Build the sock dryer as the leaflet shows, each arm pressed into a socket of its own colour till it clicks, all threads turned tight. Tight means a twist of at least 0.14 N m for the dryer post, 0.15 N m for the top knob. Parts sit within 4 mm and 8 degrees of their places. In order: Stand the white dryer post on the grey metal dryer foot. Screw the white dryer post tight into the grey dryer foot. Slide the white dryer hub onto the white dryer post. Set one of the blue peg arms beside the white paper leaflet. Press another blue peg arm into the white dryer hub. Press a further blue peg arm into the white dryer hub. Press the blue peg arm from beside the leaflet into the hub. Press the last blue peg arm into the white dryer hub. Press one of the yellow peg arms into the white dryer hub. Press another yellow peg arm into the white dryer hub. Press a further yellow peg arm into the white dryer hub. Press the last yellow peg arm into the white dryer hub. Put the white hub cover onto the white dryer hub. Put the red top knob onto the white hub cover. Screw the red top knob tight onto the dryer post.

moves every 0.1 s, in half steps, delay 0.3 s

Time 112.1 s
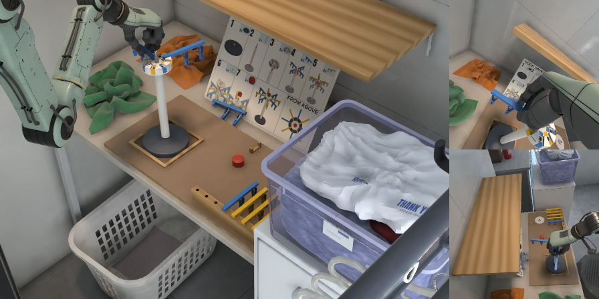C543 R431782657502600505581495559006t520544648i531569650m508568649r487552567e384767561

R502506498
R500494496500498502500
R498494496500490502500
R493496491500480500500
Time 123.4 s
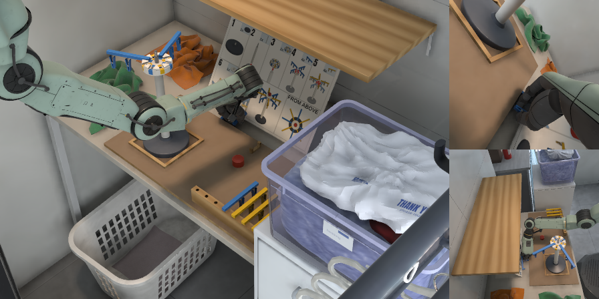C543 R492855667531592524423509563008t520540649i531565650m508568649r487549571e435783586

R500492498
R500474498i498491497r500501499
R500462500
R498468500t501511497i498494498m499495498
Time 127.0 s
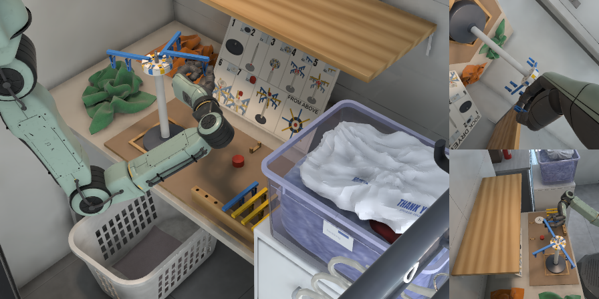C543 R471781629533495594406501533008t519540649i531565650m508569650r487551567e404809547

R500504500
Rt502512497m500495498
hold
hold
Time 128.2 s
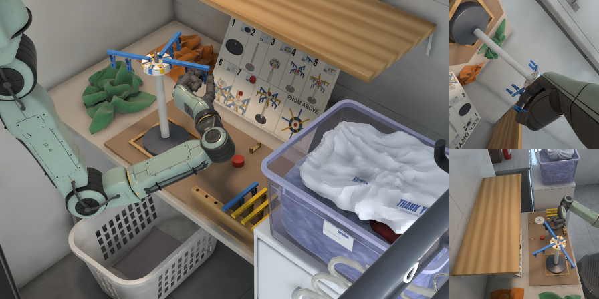C543 R471788629532490594405497532008t520539649i531564650m509568650r487551567e401810547

R500508500502500502500
R500510500
R500508500
R498504500502502500500
hold
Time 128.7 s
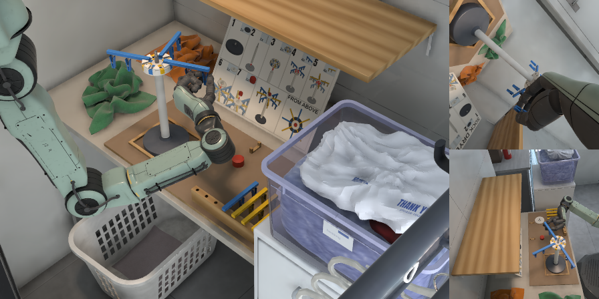C543 R471789629532489594405496532008t520539649i531565650m509568650r487551567e400810546

R500500500500500500500
hold
Rt502509498i499495499m499496499
Rt501503499i500498499m500499499
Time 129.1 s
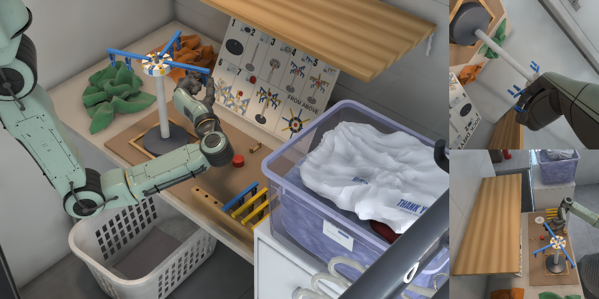C543 R471790629533489594406495533008t520539649i531564650m509568650r487551567e400810546

Rt500499500i500500499m500501500
Ri500501500
Rt500499500m500501500
Ri500501500m500501500
Rt500497500i500503500m500503500
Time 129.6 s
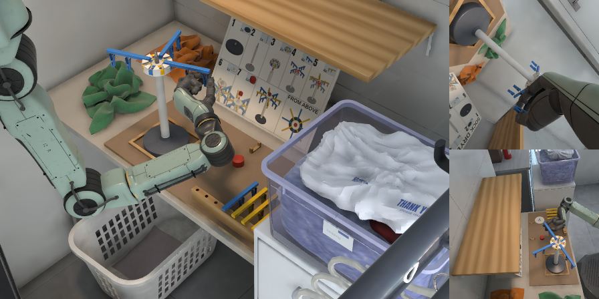C543 R471790629533489594406495532010t520538649i531565650m508569650r487551567e400810546

Rt500494500i500509500m500507500r500499504
Rt500495500i500511500m500507500r500497507
Rt500498500r500497508
Rt500502500r500498507
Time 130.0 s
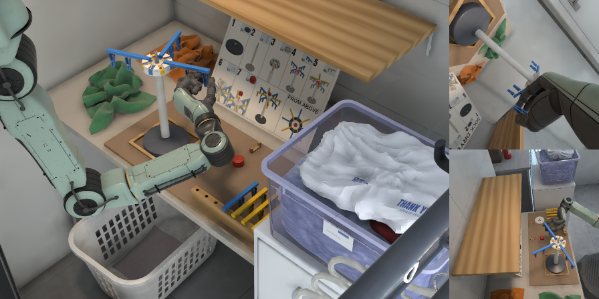C543 R471790629533489594406495532015t520536649i531568650m509571650r487551567e400810546

Rr500500505
R498500498r500500504
R497500492
R495502484
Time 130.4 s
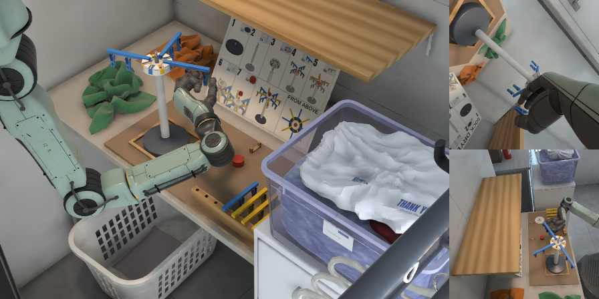C543 R471790629533489594406495532025t520533649i531578650m509577650r487548576e400810546

R490504471
R487504463
R488502467
R491502479
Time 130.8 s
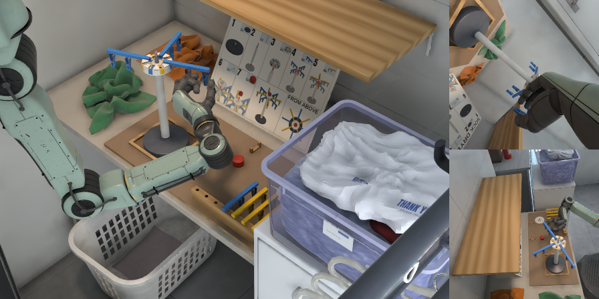C543 R470790626533489594406495532024t520534649i531578650m509578650r487548579e399810546

R497502492
hold
hold
R500496500
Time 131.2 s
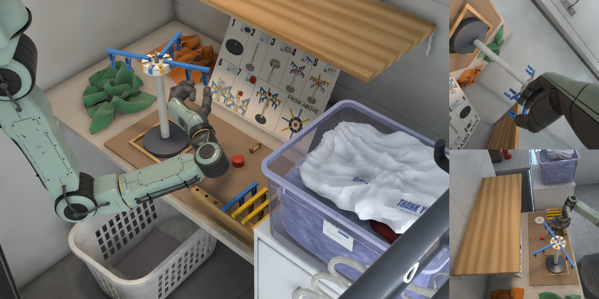C543 R468791620533489594406495533024t520534649i531578650m509578650r487548579e396811544

R500488500e502490500
R500478500e500476500
R500466500e500464500
R500456500e500460500
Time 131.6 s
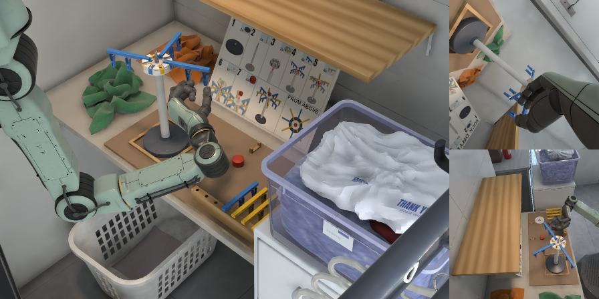C543 R468791620533489594406495532024t520534649i531578650m509578650r487548579e396811544

R500448500e502458500
R500450500e502458500
R500458500e500458500
R500460500e500458500
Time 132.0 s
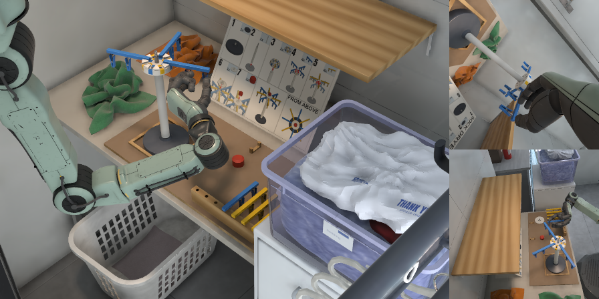C543 R468780620533489594406495532024t520534649i531578650m509578650r487548579e396802544

R500460500e500458500
R500458500e500458500
R500458500e500458500
R500460500e500458500
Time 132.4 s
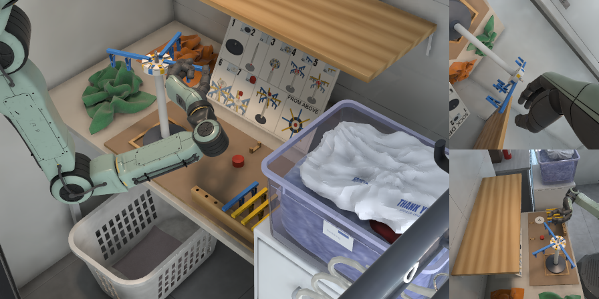C543 R468772620533489594406495532024t520534649i531578650m509578650r487548579e396795544

R500458500e500458500
R498458500e500458500
R500460500e500458500
R500460500e500458500
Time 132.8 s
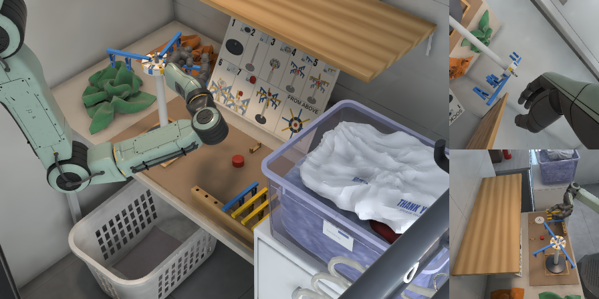C543 R468763620533489594406495532024t520534649i531578650m509578650r487548579e396785544

R500458500e500458500
R500460500e500458500
R500468500e498460500
R500480500e498468500
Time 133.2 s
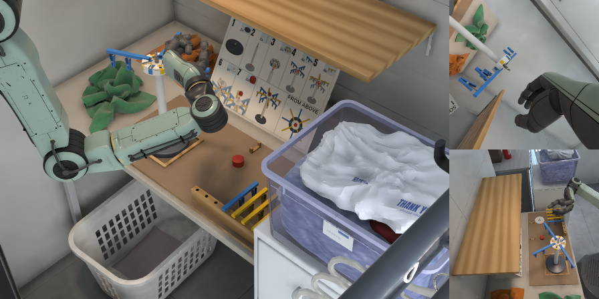C543 R468753620533489594406495532024t520534649i531578650m509578650r487548579e396776544

R500490500
hold
hold
hold
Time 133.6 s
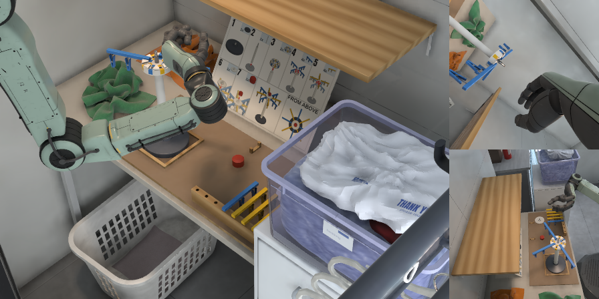C543 R468747620533489594406495532024t520534649i531578650m509578650r487548579e396768544

hold
R493502508496502502500t500502500
R489504517490508503500t500506498i499498499m500498499
R482508523477522510500t500502500i499498500m500499500
R476512522465536518500t500503499
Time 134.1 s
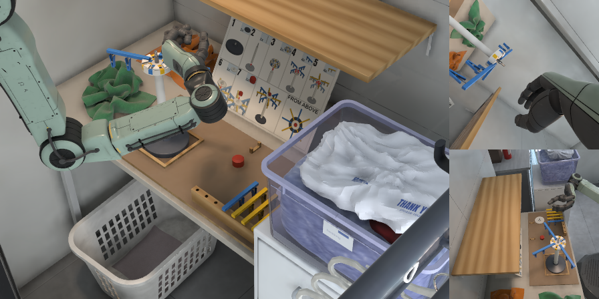C543 R468747620533489594406495532024t520534649i531578650m509578650r487548579e396767544

R477512520460540521500t500507498i500497499m499497499r500501498
R481510517464540526500t501514496i499494498m499494498r500500496
R485510517466540528500t500499500i500499500m500499500r500500501
R487512517470538528500t500500501i500499500m500499500r500499500
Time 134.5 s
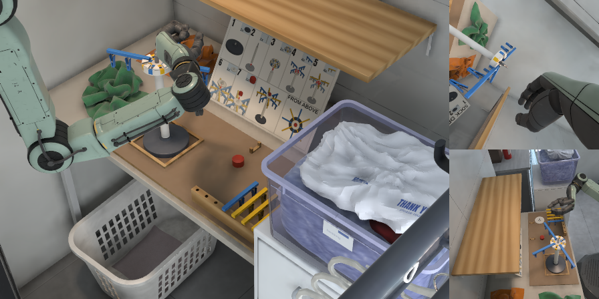C543 R466750625547508588412495548020t520538648i530576650m509577650r487548579e386769543

R489510517474538530500t499490503i501503502m500503502r500500503
R489510517476538532500
R489508517478536535500i500502501
R491510519479536537500
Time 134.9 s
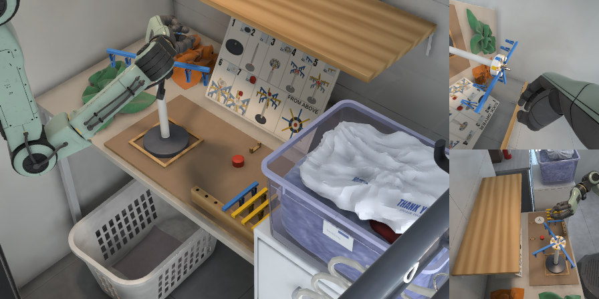C543 R463754628566540564432495573011t520543647i530573649m508574649r487548579e378769541

R495512520483538541500
R497514520485542545500
R495516520489544547500
R495518520492546552500
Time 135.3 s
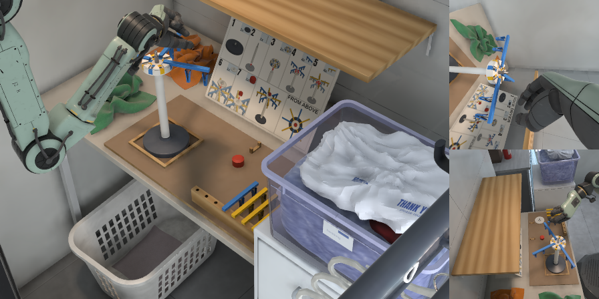C543 R461758630566566535456495590019t519537649i530575650m508575650r487548580e383769545

R497520518498550556500
R497524518502552560500
R495532518506548557500
R495538516511542547500
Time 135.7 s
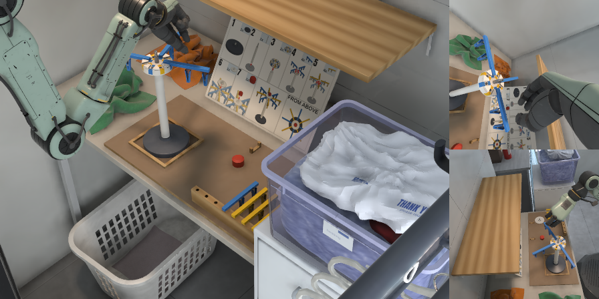C543 R459763634545589509491494599019t519537649i530575650m508575650r487548580e392767555

R495534510508526527500
R496528504503510508500
R496516502
R498506500
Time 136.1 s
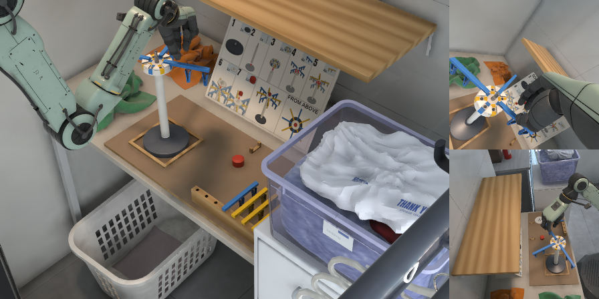C543 R456770637506600503529495595019t519537649i530575650m508575650r487548580e397766559

hold
hold
R502500500
R502504500
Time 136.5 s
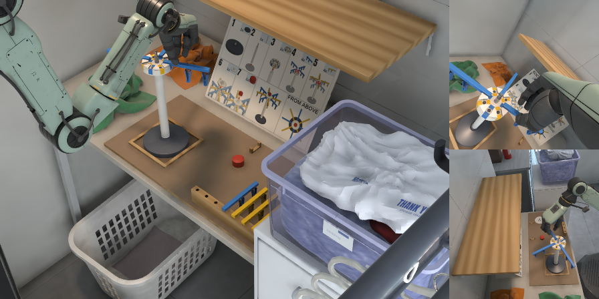C543 R455774638503600504534495594019t519537649i530575650m508575650r487548580e395766557

R500516500
R500528500
R500526500
R500518500
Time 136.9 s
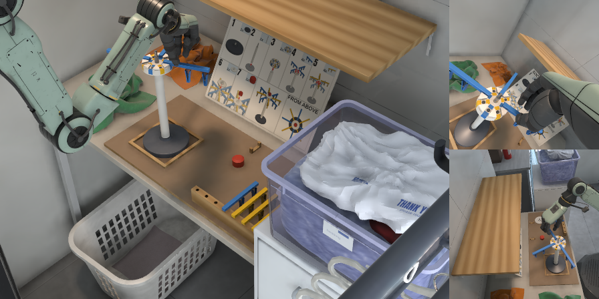C543 R456775638503600505534495594019t519537649i530575650m508575650r487548580e395766557

R500510500
hold
hold
hold
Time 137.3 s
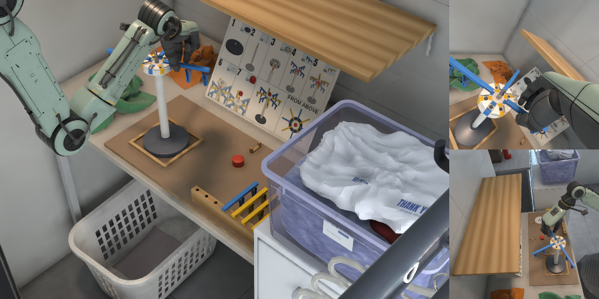C543 R456780638503600504534495594019t519537649i530575650m508575650r487548580e393767555

Rt500505500i500495500m500496500
Rt500506500i500494500m500494500
Rt500506500i500494500
Rt500505500i500493500m500494500
Rt501505499i500496499m500497499
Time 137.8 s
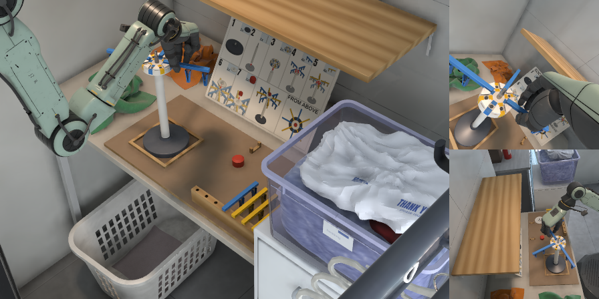C543 R456780638503600505534495594015t519539649i530573650m508573650r487548580e393767555

Rt502517494i499492497m500492496r500500497
Rt503529488i497488494m499488493r500500496
Rt504532486i497485493m499486492
Ri497484493m499485492r500500496
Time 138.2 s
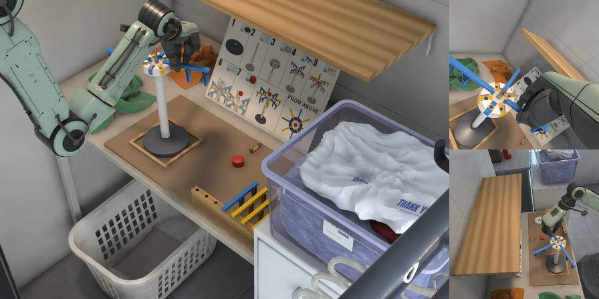C543 R456780638503600505534495594008t519541650i531568651m508569651r487548580e393767555

hold
Rm499485493r500500497
Rr500501497
R498500500502502500500
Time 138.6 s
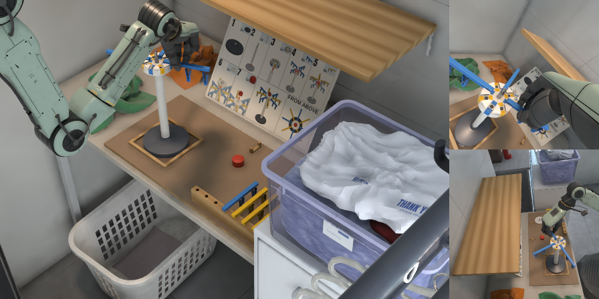C543 R456780638503600505534495594006t519544648i531569650m508569650r487548575e393767555

R498500498506504500500r500501497
R498506496508504499500
R498514496506502498500r500501497
R500518498504502498500
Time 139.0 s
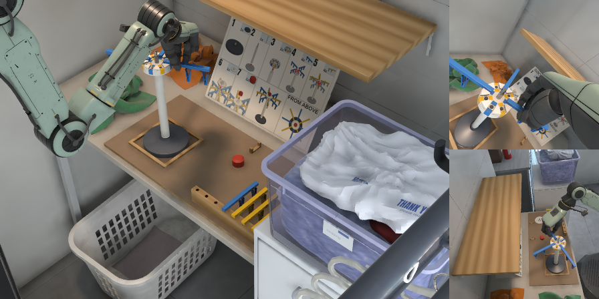C543 R456780638503600506535494594006t519544648i531569650m508569650r487549571e393767555

R500522500
R498522500i497484494m499484492r500502499
hold
R498512502
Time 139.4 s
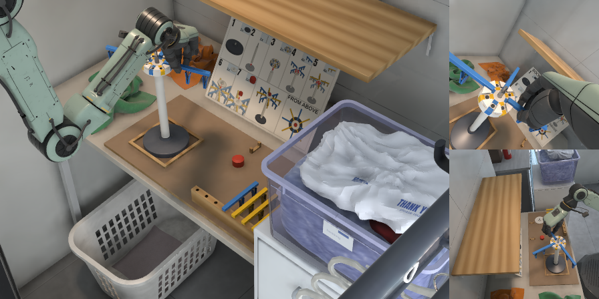C543 R456782638504599510536489592006t519544648i531568650m508569650r487550568e390768552

R498498502
R496494498498504502500
R495494492500516500500
R489498483500532500500
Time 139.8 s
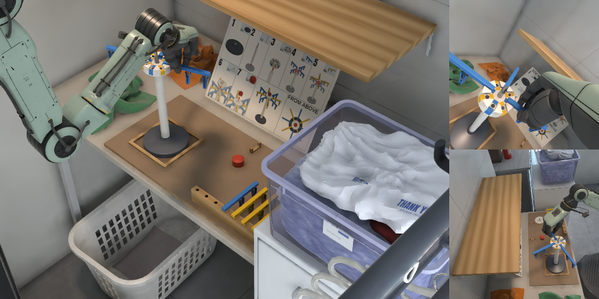C543 R456782637504599510536489592006t519544648i531569650m509569650r487552567e389768551

R482498477500550500500
R478500472500560500500
R474500476500562500500
R471500480498562500500
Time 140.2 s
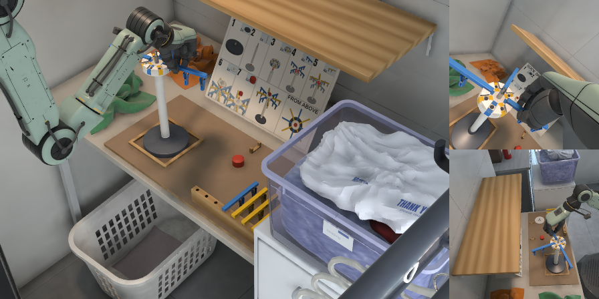C543 R454781635505599509553490584006t519544648i531569650m509569650r487552567e387768550

R469500484498562500500
R467502488500562500500
R464500492500562500500
R470500496498552500500
